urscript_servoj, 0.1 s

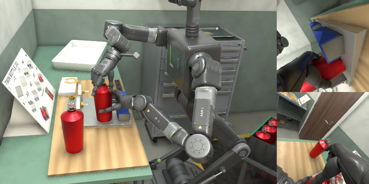R joints 102 11 -87 103 58 -62 58, 456 148 215, 15 14 -98, 71 68 21, 72, tips 16 -13 123, 15 106 124, 6 44 74, -10 40 66, -22 39 59. L joints 26 47 -46 132 21 -33 -52, 451 75 98, 95 -13 -30, 14 99 3, 70, tips 15 -3 125, 21 -90 128, 5 -86 126, -12 -90 121, -27 -101 104. Torso joints 248. Base. Camera 554 1194 762, -21 -86 -46, -98 21 5
servoj([1.7733, 0.1883, -1.5098, 1.7938, 1.0149, -1.0903, 1.0045]) # right
rq_move(63) # right
set_thumb([0.016, -0.013, 0.123]) # right
set_index([0.015, 0.106, 0.124]) # right
set_middle([0.006, 0.044, 0.074]) # right
set_ring([-0.010, 0.040, 0.066]) # right
set_little([-0.022, 0.039, 0.059]) # right
servoj([0.4508, 0.8237, -0.7991, 2.2995, 0.3683, -0.5719, -0.9136]) # left
rq_move(70) # left
set_thumb([0.015, -0.003, 0.125]) # left
set_index([0.021, -0.090, 0.128]) # left
set_middle([0.005, -0.086, 0.126]) # left
set_ring([-0.012, -0.090, 0.121]) # left
set_little([-0.027, -0.101, 0.104]) # left
set_torso([0.248])
set_base([0.000, 0.000, 0.0000])

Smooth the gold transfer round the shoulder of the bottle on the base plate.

servoj([1.7621, 0.1872, -1.5175, 1.7930, 0.9995, -1.0851, 1.0075]) # right
rq_move(65) # right
set_thumb([0.015, -0.012, 0.122]) # right
set_index([0.016, 0.106, 0.123]) # right
servoj([0.4538, 0.8249, -0.7999, 2.2989, 0.3733, -0.5730, -0.9126]) # left
rq_move(110) # left
set_thumb([0.015, -0.053, 0.116]) # left
set_index([0.020, -0.066, 0.128]) # left
set_middle([0.005, -0.065, 0.121]) # left
set_ring([-0.013, -0.090, 0.121]) # left
set_little([-0.028, -0.100, 0.104]) # left
set_base([0.000, 0.000, 0.0001])
